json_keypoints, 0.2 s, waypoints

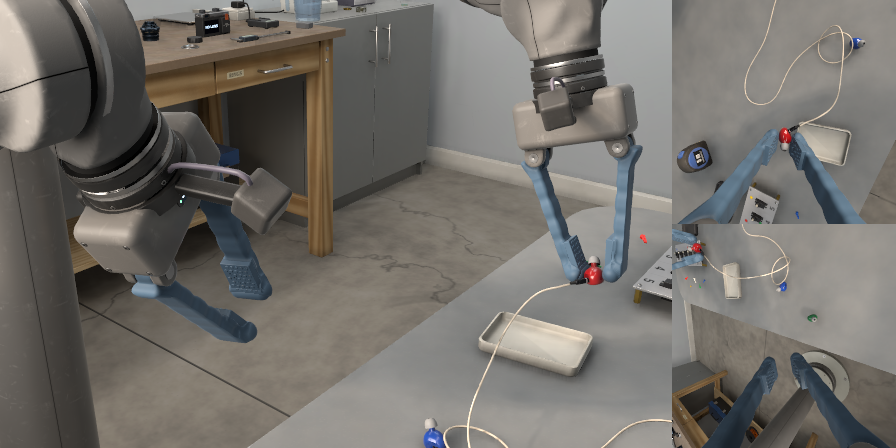R 619 -168 973, -4 55 -83, 26 -80 -54, 20. L 794 127 942, 30 -7 -95, -95 -7 -29, 16. Camera 973 -525 1251, -55 74 -39, 80 59 0
{"right": {"points": [624.3, -233.9, 1072.9, 613.9, -151.6, 984.0, 624.1, -183.5, 962.2]}, "left": {"points": [758.8, 136.2, 1056.3, 777.0, 126.0, 936.8, 811.7, 128.5, 947.4]}}

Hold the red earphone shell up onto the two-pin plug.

{"right": {"points": [625.1, -233.8, 1072.4, 614.3, -151.0, 983.9, 624.5, -182.8, 961.9]}, "left": {"points": [742.7, 149.3, 1013.4, 756.5, 147.0, 893.8, 776.1, 148.6, 897.7]}}
